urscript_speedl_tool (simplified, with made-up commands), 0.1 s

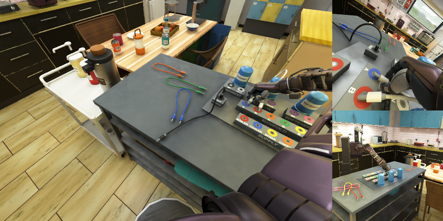R 392 440 433, -23 97 -3, -67 -14 73, 2, tips 13 28 104, 13 49 105, 6 37 60, -8 34 53, -18 33 49. Base. Head -20 50. Camera 487, 0 76 64, 100 0 0

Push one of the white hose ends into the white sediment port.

speedl(in_tool([0.000, 0.000, 0.000, 0.00, 0.00, 0.00]), a=5)
rq_move(255)
set_thumb([0.002, 0.011, -0.005])
set_index([0.000, 0.000, 0.000])
set_middle([0.000, 0.001, -0.015])
set_ring([0.000, 0.000, -0.012])
set_little([0.007, 0.000, -0.017])
set_base([0.000, 0.000, 0.00])
set_head([0.00, 0.00])
